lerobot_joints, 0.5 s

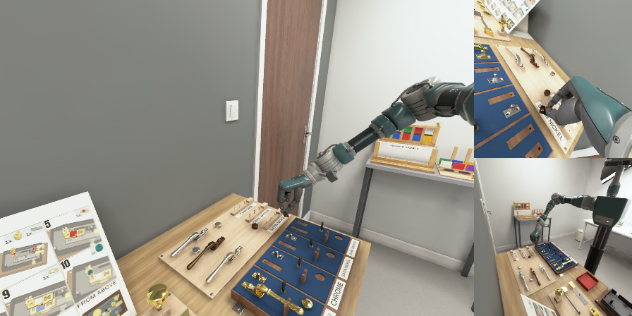R joints 105 81 -148 98 4 12 82, 469 -359 82, 14 21 -97, 89 40 21, 0, tips 15 37 124, 16 53 126, 6 44 65, -10 42 58, -22 41 52. Torso joints 835. Base. Camera 302 313 484, 45 -84 -30, -88 -48 1
{"j1.pos": 105.1, "j2.pos": 81.2, "j3.pos": -147.9, "j4.pos": 97.6, "j5.pos": 4.0, "j6.pos": 11.6, "j7.pos": 81.9, "grip.pos": 0, "thumb_x.pos": 15.1, "thumb_y.pos": 37.4, "thumb_z.pos": 123.9, "index_x.pos": 16.4, "index_y.pos": 52.7, "index_z.pos": 125.5, "middle_x.pos": 6.2, "middle_y.pos": 44.2, "middle_z.pos": 64.7, "ring_x.pos": -9.7, "ring_y.pos": 41.7, "ring_z.pos": 57.7, "little_x.pos": -21.6, "little_y.pos": 41.0, "little_z.pos": 52.1, "t1.pos": 835.5, "forward.pos": 0.0, "left.pos": 0.0, "turn_left.pos": 0.0}

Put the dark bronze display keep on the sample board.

{"j1.pos": 101.1, "j2.pos": 78.8, "j3.pos": -145.6, "j4.pos": 85.1, "j5.pos": -1.4, "j6.pos": 38.9, "j7.pos": 74.8, "grip.pos": 0, "thumb_x.pos": 17.0, "thumb_y.pos": 45.4, "thumb_z.pos": 122.0, "index_x.pos": 17.3, "index_y.pos": 45.4, "index_z.pos": 122.9, "middle_x.pos": 6.2, "middle_y.pos": 44.1, "middle_z.pos": 65.0, "ring_x.pos": -9.7, "ring_y.pos": 42.6, "ring_z.pos": 56.8, "little_x.pos": -21.1, "little_y.pos": 40.6, "little_z.pos": 52.3, "t1.pos": 832.6, "forward.pos": 0.0, "left.pos": 0.0, "turn_left.pos": 0.0}
